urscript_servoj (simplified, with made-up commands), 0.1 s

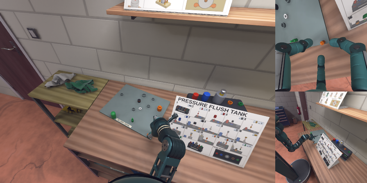R joints 32 -1 137 38 -80 152, 442 -100 127, 43 6 -90, -89 -15 -44, 44, tips 0 -30 152, 26 15 152, -26 15 152. Torso joints 676. Base. Camera 112 0 744, 71 0 -70, 0 -100 0
servoj([0.5619, -0.0181, 2.3952, 0.6589, -1.3894, 2.6523])
rq_move(180)
set_thumb([0.000, -0.030, 0.152])
set_index([0.026, 0.015, 0.152])
set_middle([-0.026, 0.015, 0.152])
set_torso([0.676])
set_base([0.000, 0.000, 0.0000])

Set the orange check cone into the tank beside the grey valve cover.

servoj([0.5259, -0.1063, 2.3096, 0.7219, -1.2748, 2.5222])
set_middle([-0.027, 0.016, 0.152])
set_base([0.000, 0.000, -0.0005])
